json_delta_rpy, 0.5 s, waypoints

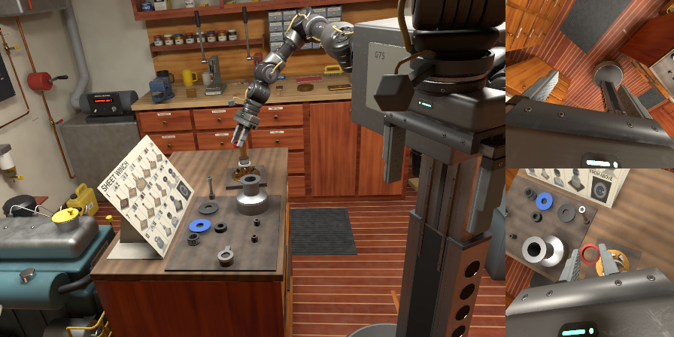R 335 -620 205, 54 8 -84, 15 -99 0, 34. L 466 428 543, 0 0 -100, 0 -100 0, 110. Base. Camera 772 694 771, -31 -84 -44, -92 39 -9

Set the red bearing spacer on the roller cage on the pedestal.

{"right": {"position": {"x": -42.7, "y": -59.3, "z": 8.5}, "rotation": {"roll": -0.1, "pitch": 0.1, "yaw": -0.1}, "grip": 0.23}, "left": {"position": {"x": 0.4, "y": 0.1, "z": -0.2}}, "base": {"forward": -0.1, "left": 0.0, "turn_left": 0.0}}
